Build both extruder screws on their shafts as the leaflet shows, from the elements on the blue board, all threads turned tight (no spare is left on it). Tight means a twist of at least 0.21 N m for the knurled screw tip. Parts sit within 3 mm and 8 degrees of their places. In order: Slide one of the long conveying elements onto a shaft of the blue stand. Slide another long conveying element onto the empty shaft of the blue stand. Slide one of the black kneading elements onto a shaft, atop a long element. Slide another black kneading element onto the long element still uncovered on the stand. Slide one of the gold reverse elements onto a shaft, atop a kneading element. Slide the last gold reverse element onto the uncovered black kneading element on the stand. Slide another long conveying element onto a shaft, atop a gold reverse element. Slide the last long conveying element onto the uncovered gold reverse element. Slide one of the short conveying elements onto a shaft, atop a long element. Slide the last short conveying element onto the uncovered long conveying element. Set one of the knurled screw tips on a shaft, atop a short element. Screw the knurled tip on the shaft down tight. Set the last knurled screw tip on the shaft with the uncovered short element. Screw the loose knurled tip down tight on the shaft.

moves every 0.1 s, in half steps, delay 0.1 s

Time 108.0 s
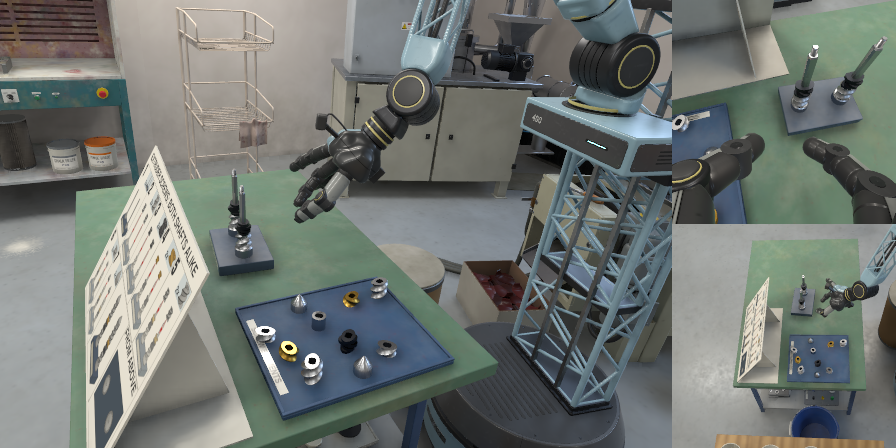C527 R495593450433574493490500599039t500468676i530624656m500530678r470624657e576443501

R569534426501518506500
R568536430501518504500
R565538433501518504500
R554540445501516504500
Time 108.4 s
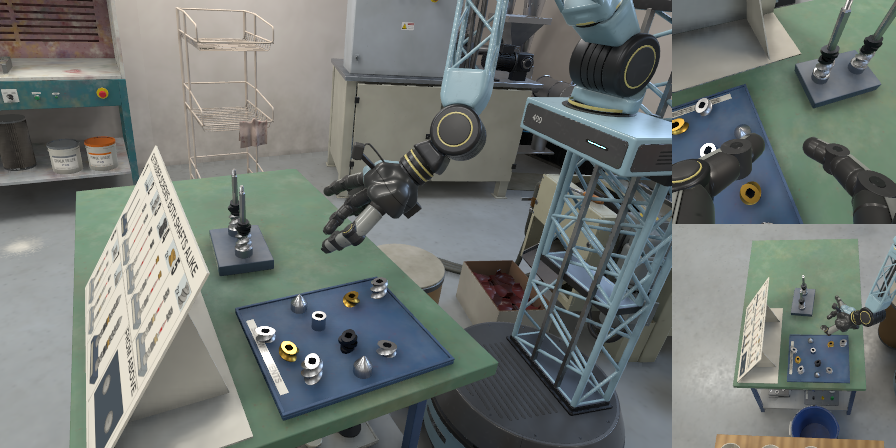C527 R509601435430571502503500600039t500468676i530624656m500530678r470624657e577449485

R541542457501512504500
R525538475
R513532489
R502518499
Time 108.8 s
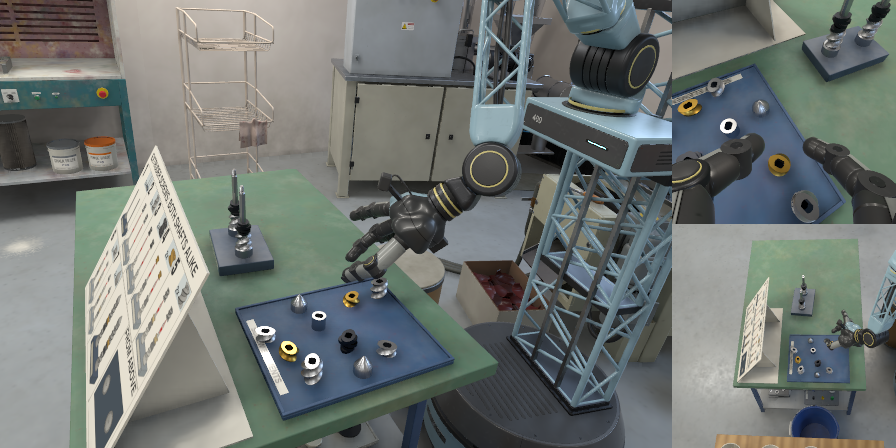C527 R518609426428569508511500599039t500468676i530624657m500530678r470624657e577458473

R500508498500500500500
R500500498
hold
hold
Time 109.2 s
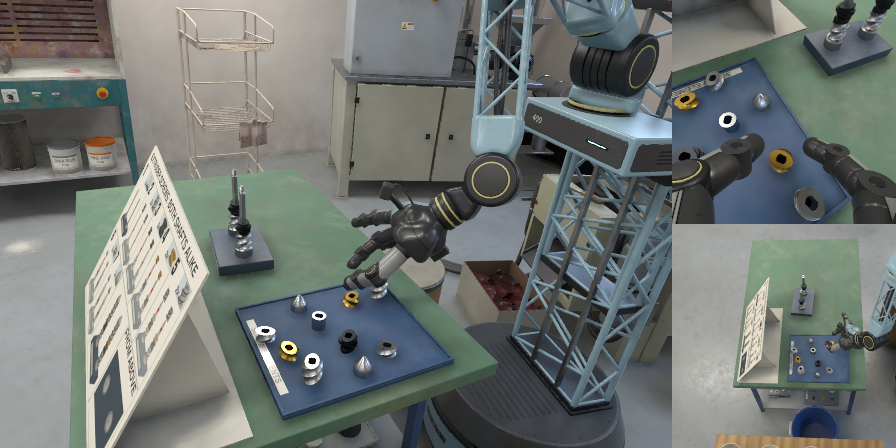C527 R519611426428569508511500599039t500468676i530624657m500530678r470624657e576460471

hold
R502514500
R504528499
R502540499
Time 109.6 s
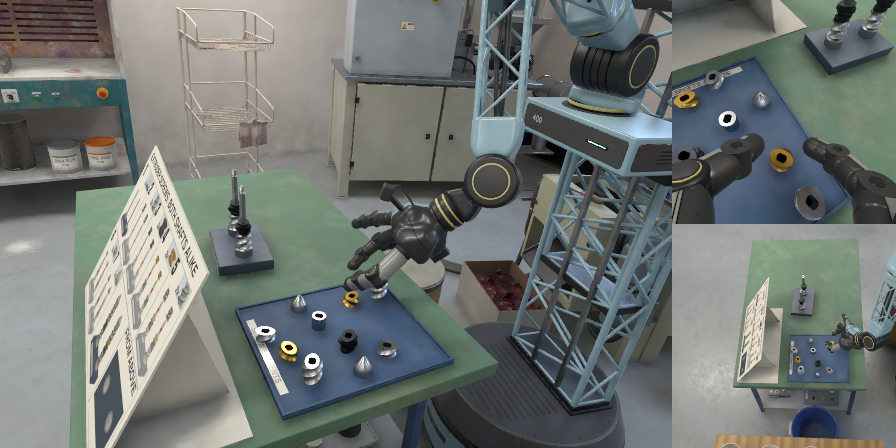C527 R519613426428569508511500599039t500468676i530624656m500530678r470624657e576461471

R502542499
R501538502
R501532502498500500500t500502500m500498500
R500524500t500505500m500495500
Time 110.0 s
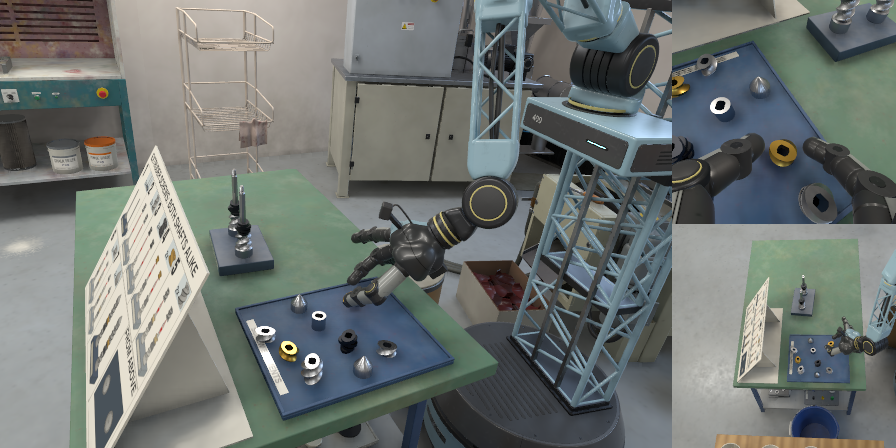C527 R519621425428569508511500599039t500468676i530624657m500530678r470624657e573467468

R500518500m500495500
R500510500t500505500m500495500
Rt500501500m500499500
Rt500506498i500499502m500491497r500498502
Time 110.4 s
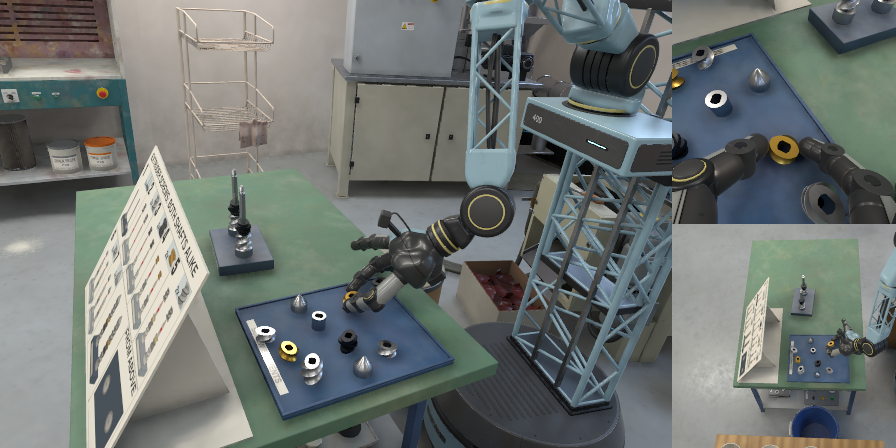C527 R519624425428569508511501599029t500472676i530624657m500525678r470624657e571470467

Rt500513496i500496504m500481493r500494505
Rt500520493i500493506m500472488r500493506
Rt500520493i500493506r500492506
Ri500492506m500475490r500492506
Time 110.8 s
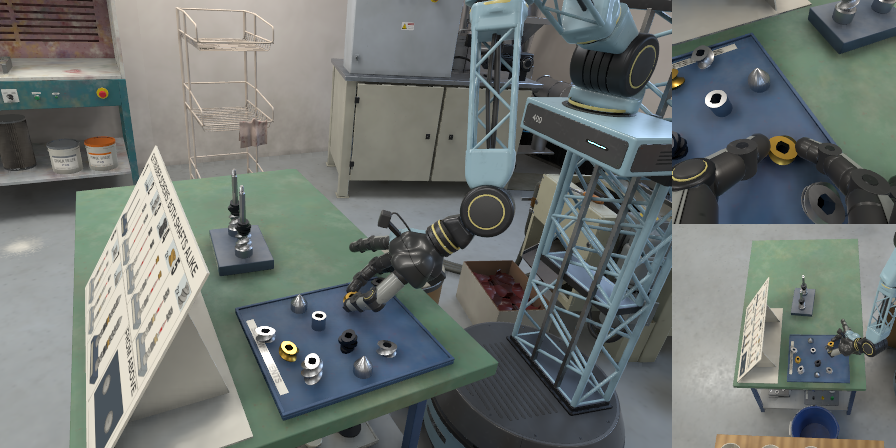C527 R519624425429570508511501599024t500474676i530620661m500522677r470619662e571471467

Rt500513496i500492506m500482494r500492506
R500498500t500510497i500492506m500486496r500492505
R500484500t500511496i500492505m500483494r500492505
R498466501t500512496i500492505m500481493r500492505
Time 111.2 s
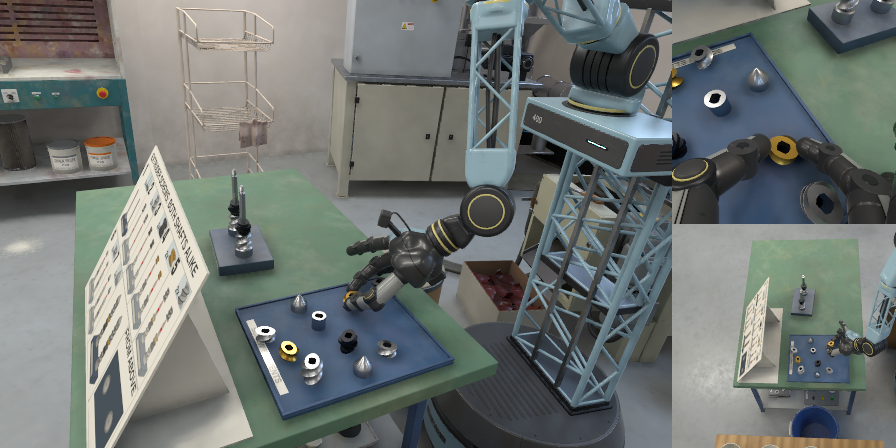C527 R519624425429570508511500599025t500475675i530611668m500523678r470611668e571470467

R486446515500494500500t500510496i500492505m500484494r500492505
R474436531500488500500t500505498i500492505m500491497r500492505
R459436552500480500500t500506498i500493504m500490497r500493504
R447442565498474500500i500496502
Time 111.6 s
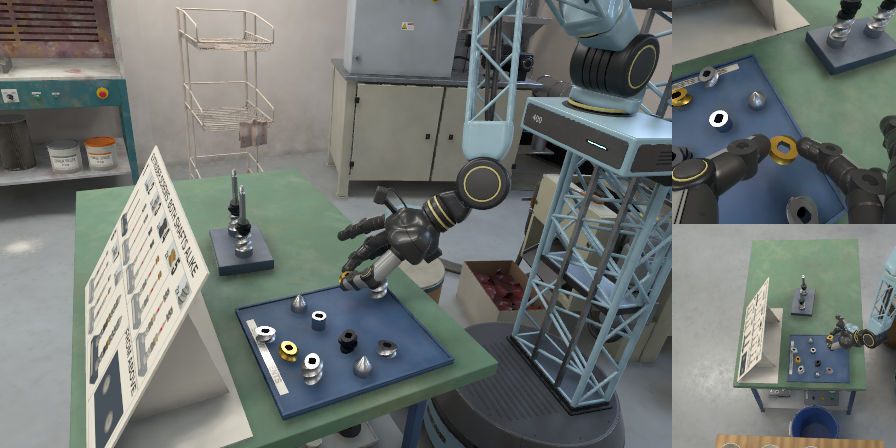C527 R516613429428569504506500600025t500474675i530601674m500523678r470601674e574462473

R439448574498470500500t500507498
R436452577500468500500t500509498i500499500m500487496
R436456577500468500500t500511497i500499500m500484494r500499500
R437456575498468500500t500512496i500498501m500482493
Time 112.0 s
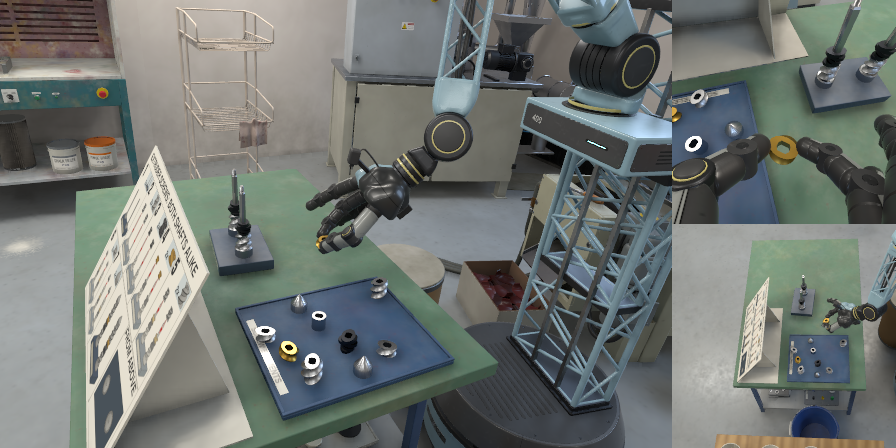C527 R503603443429569489485500599025t500474675i530598675m500523678r470598675e573450491

R438458571498470500500t500513496i500497501m500480493r500499500
R442460568498472500500m500479492r500498501e500476603
R446462561498474500500m500480492r500497501e501482599
R449466558498476500500e497490604
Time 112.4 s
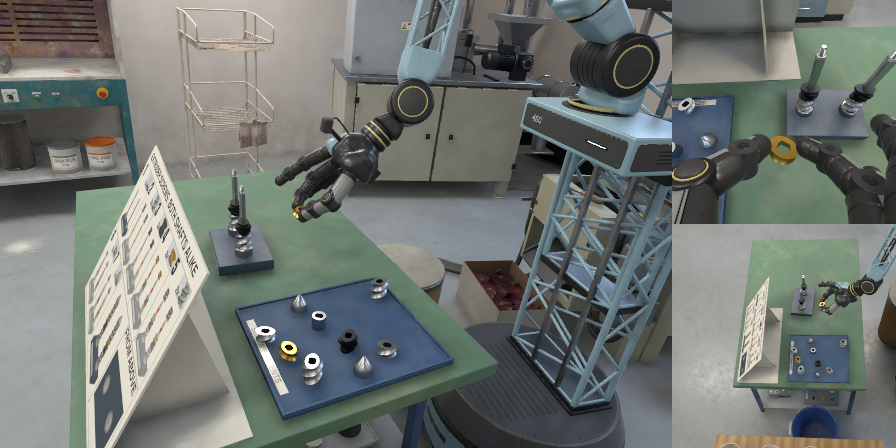C527 R491594457432569475466500594024t500475675i530595676m500522678r470596676e572444512

R449466558498476500500t500512496m500481493e494498610
R452468554498476500500e495504612
R453468550498478500500e495510614
R455470549498478500500m500482493
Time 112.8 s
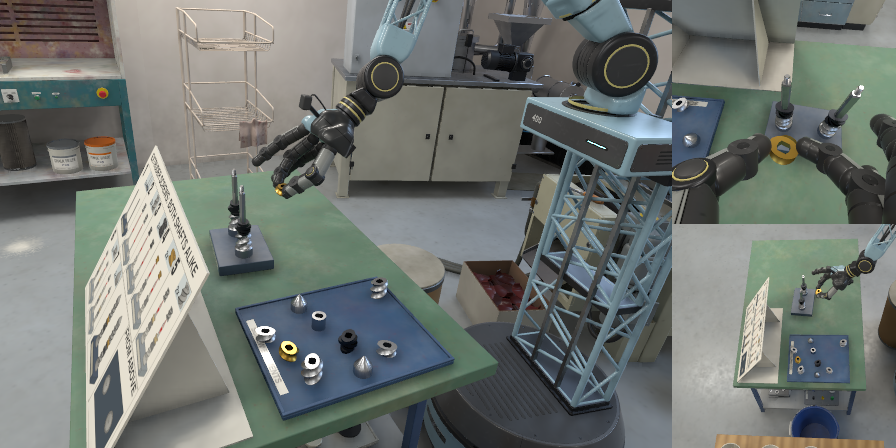C527 R482588468438570465451500587024t500475675i530595676m500522678r470594676e572443532

R453468550498478500500
R453470550498478500500e498530617
R453470548498478500500e498540617
R450476546498478501500
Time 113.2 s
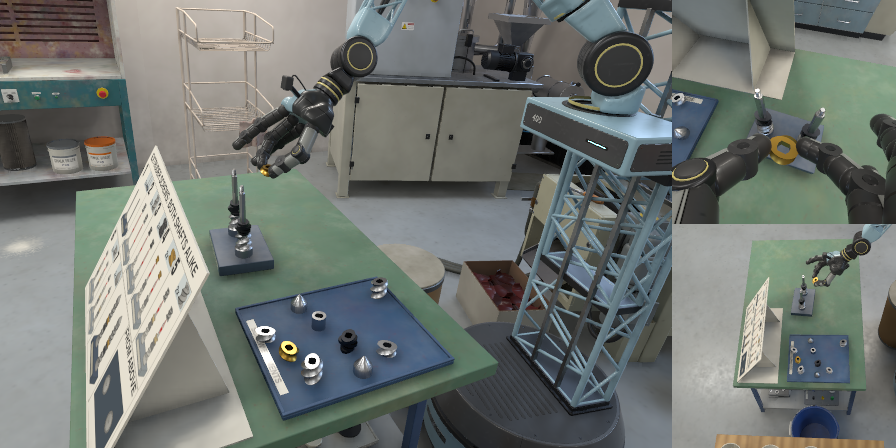C527 R472582478444570456439500579024t500475675i530595676m500522678r470594676e571446553

R451480542498482501500
R458492527498488501500
R471502509498492500500
R484506498
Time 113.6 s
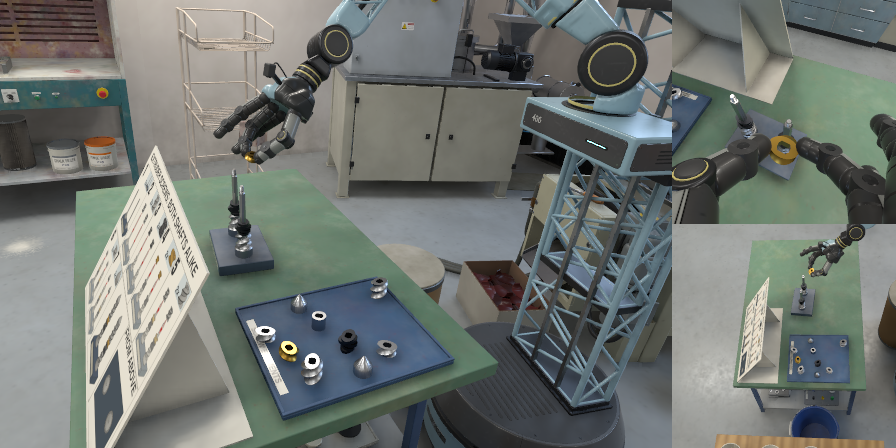C527 R464579485448570450430500572024t500475675i530595676m500522678r470594676e570456573

Rt500508498i500499500m500487496
Rt500504499m500492498
hold
Ri500501500
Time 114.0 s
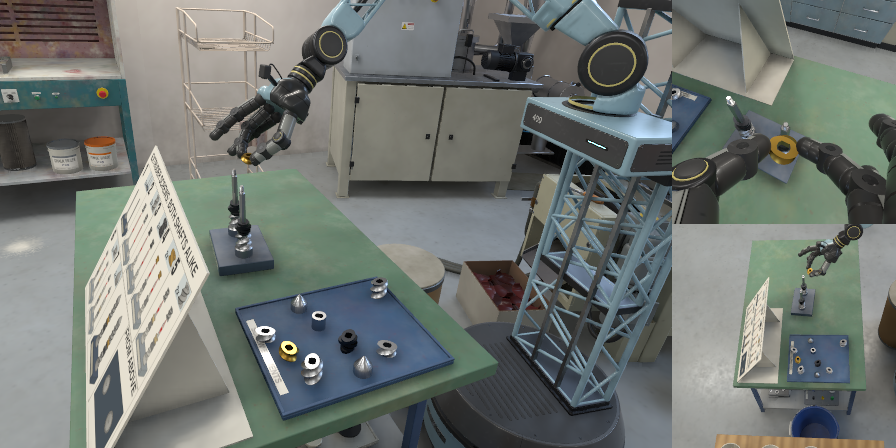C527 R462579485449570449430500571026t500474676i530594676m500523678r470594676e568459575

R493498494i500502499m500492497r500501499
R481498483
R473498475i500502499r500503499
R471500475i500503499
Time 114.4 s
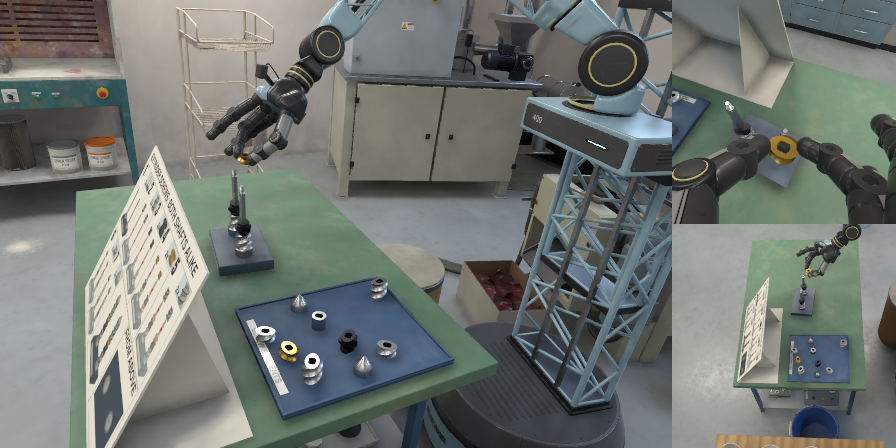C527 R460579483449570449430501571026t500474676i530595676m500523678r470595676e568460574

R478502480i500502500
R486504488i500500501r500499500
R492508492t500505498i500498501m500491497r500498501
R497510497
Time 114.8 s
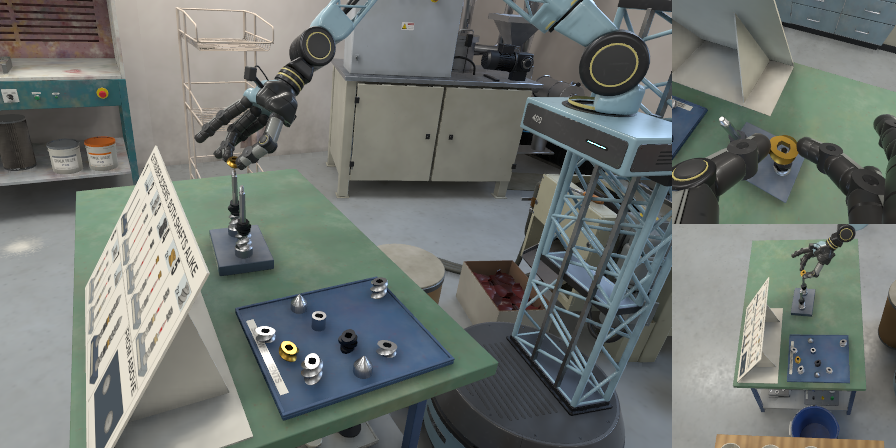C527 R456580479449570449430501571026t500474676i530597676m500523678r470596675e564462570

R500512500
R502514500
R500514500t500506498i500499500m500490497r500499500
R500516500
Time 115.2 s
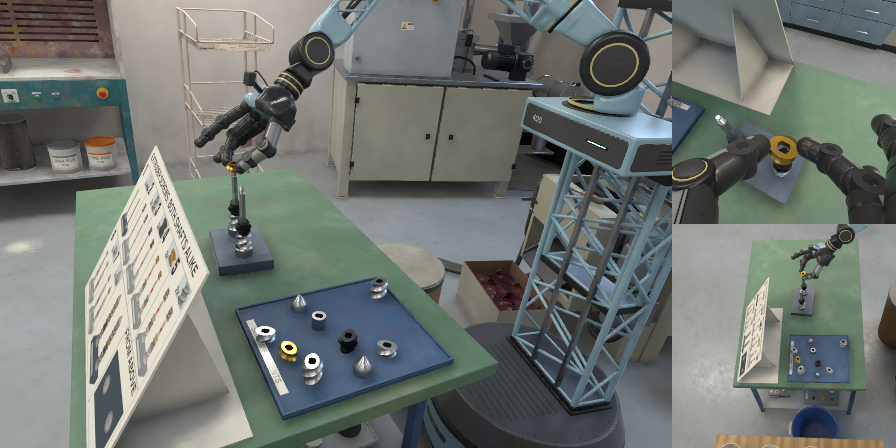C527 R456582479449570449430501571026t500474676i530596676m500523678r470595676e563463570

R500520500
R502522500
R500530500
R500542498
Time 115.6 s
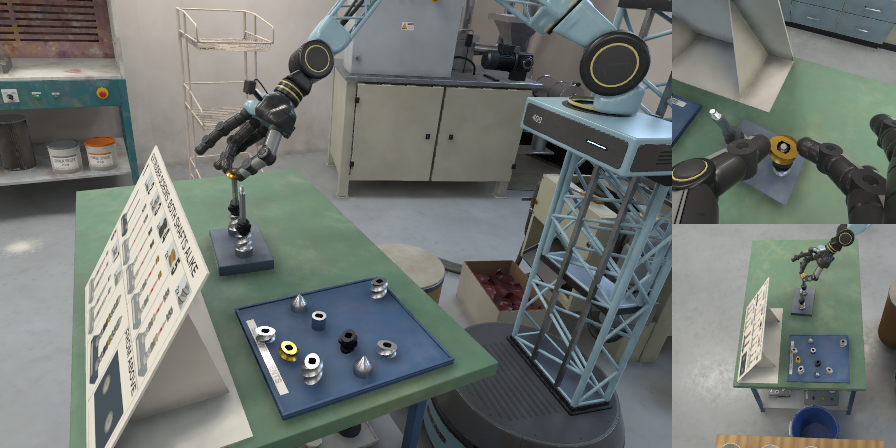C527 R455587479449570449430501571026t500474675i530594676m500523678r470594676e561466569

R500550498
R502550500
R502540500t500508498m500487496
R502532500t500506499m500489497
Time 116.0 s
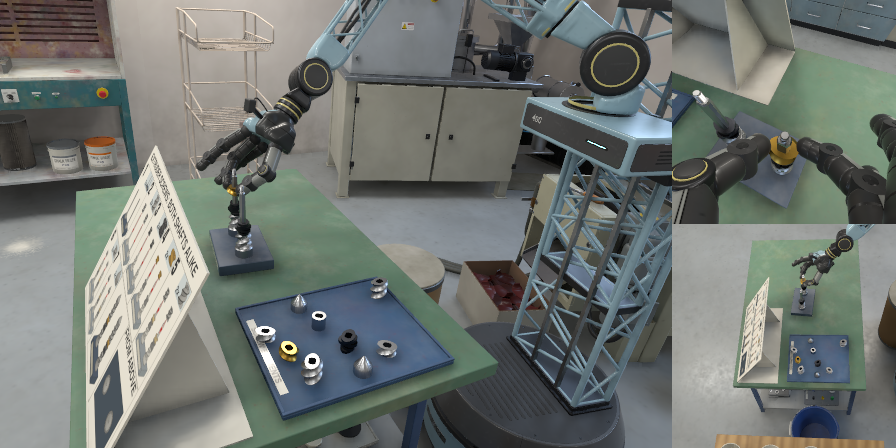C527 R455596479449570449430500571025t500474675i530594676m500523678r470594676e558471569

R500522498t500507498m500488496
R500514498t500506498m500489496
R500508498m500490497
Rt500505498m500491497
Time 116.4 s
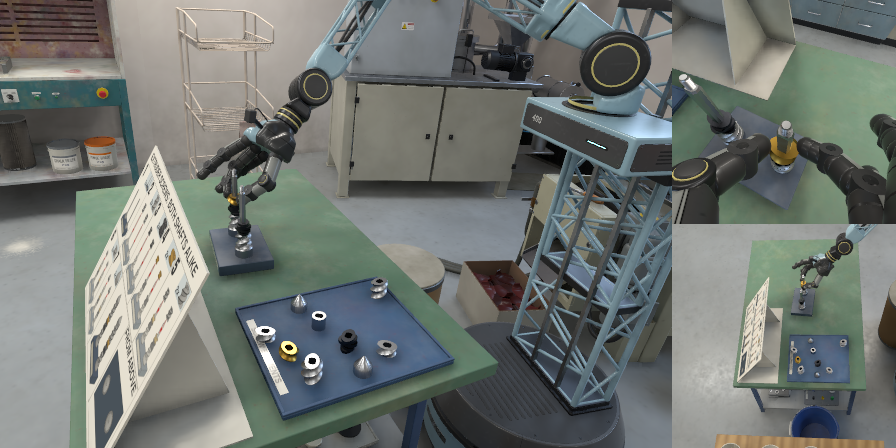C527 R455600479449570449430500571025t500474676i530594676m500523678r470594676e556475569

Rt500502499m500496499
R500500500t500500501m500500501
Rt500499500m500501500
hold
Rt500499500m500501500
Rt500498500m500501500
Rt500494500i500504498m500505500r500504498
Rt500494500i500515492m500506500r500515492
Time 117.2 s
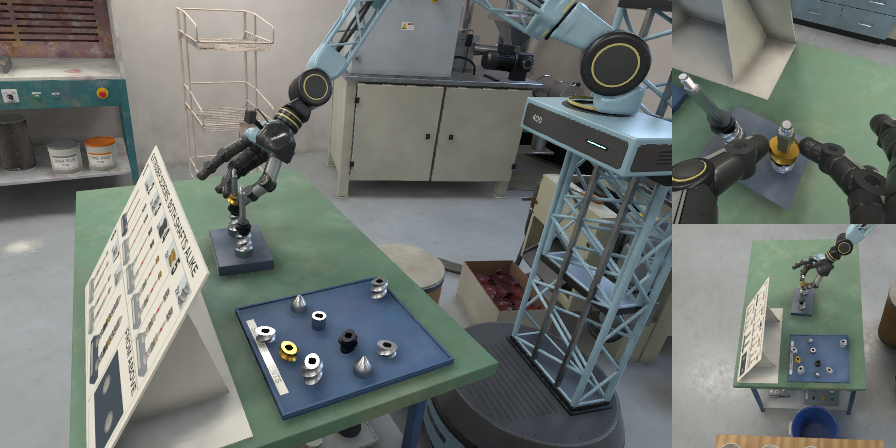C527 R455601479449570449430501571030t500472676i530595676m500526678r470595676e556475569

Ri500517491r500517491
Ri500516490r500520487
Ri500514490r500516488
Ri500512491r500512491
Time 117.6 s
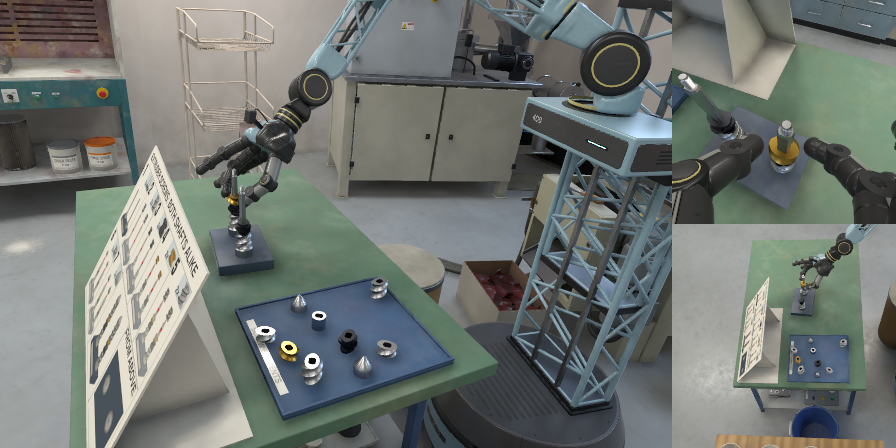C527 R455601479449570449430501571041t500467676i530612666m500531678r470614665e556475569

hold
Ri500506495r500504497
hold
hold
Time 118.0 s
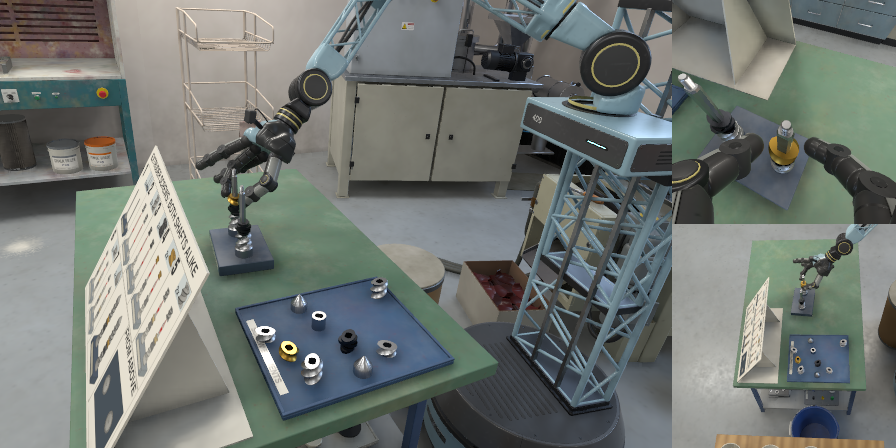C527 R455601479449570449430500571041t500467676i530623658m500531678r470624657e556475569

hold
R514494512t500501500m500499500
R529490517500502500500
R554486507503508497500
R571488486505514495500
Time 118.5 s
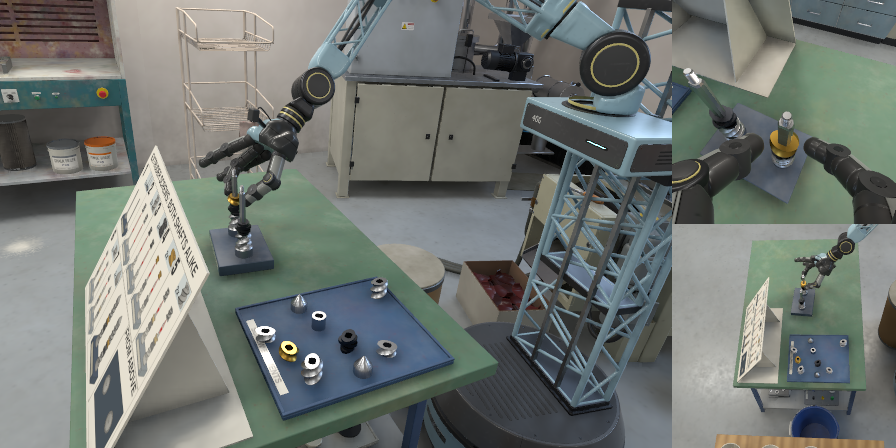C527 R458600481449570450430500572041t500467676i530624657m500531678r470624657e558473570

R571494464508516494500
R558500456508516492500
R548502454506516491500
R545502451506516491500
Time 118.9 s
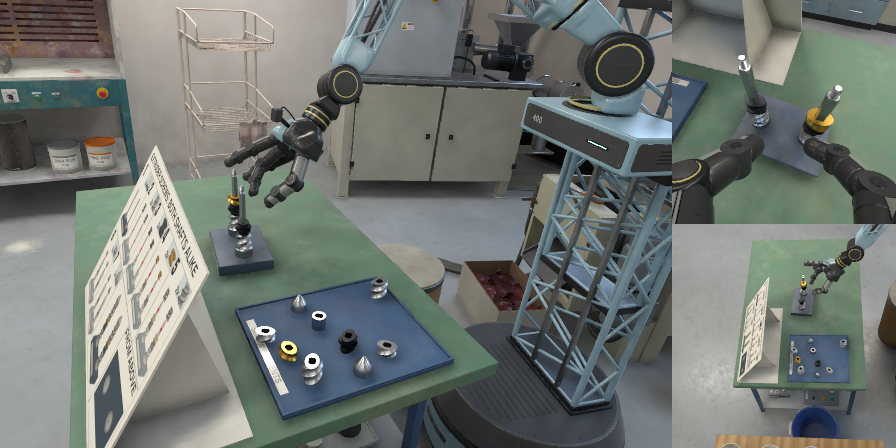C527 R471598475447573457437501578040t500468676i530625657m500530678r470624657e562457552

R545502449508516494500
R541502448508516494500
R541504448506514493500
R536502451506514493500
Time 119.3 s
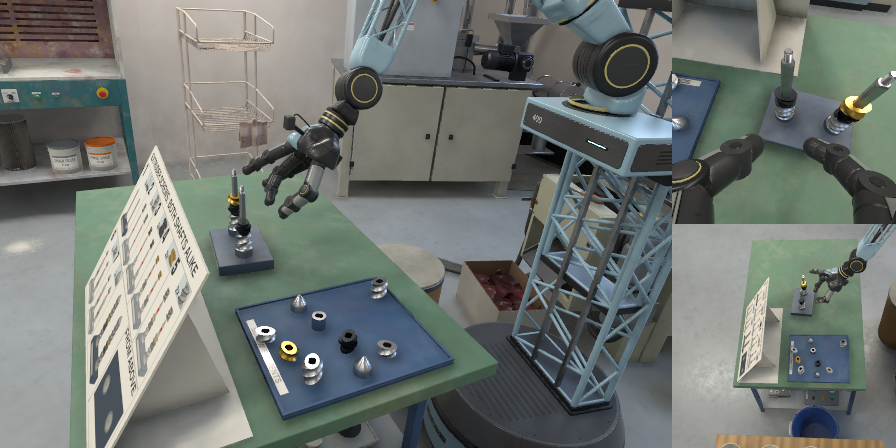C527 R480599466447577465446501584040t500468676i530625657m500530678r470624657e566449529

R535502451506514493500
R533502448506514493500
R529504447506514493500
R524502450506514493500
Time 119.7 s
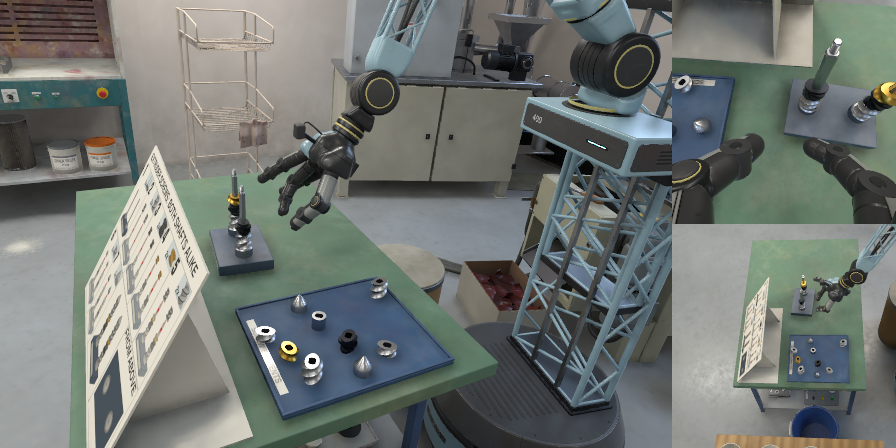C527 R487600456447580472455501589040t500468676i530625657m500530678r470624657e572445509

R520504449506512493500
R520502449504512493500
R518504451503512495500
R514502450503514495500
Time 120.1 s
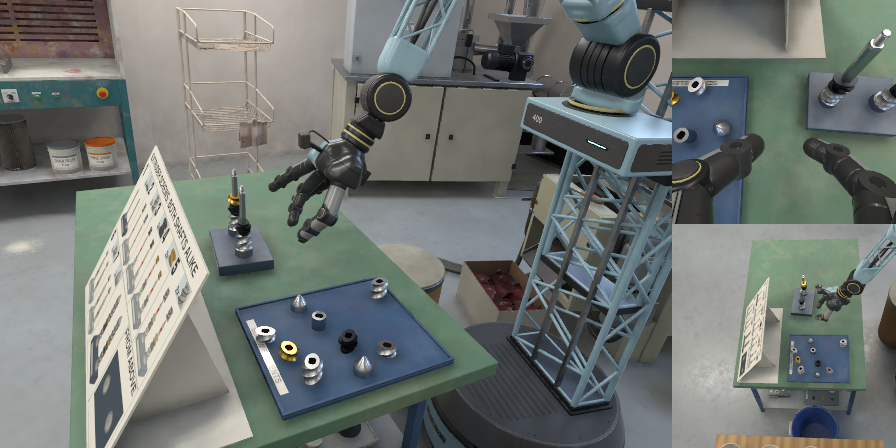C527 R492601446449584479462501593040t500468676i530625657m500530678r470624657e580444489

R513504448505512495500
R509502445504512493500
R507504446504512493500
R502502441503514495500e560536395
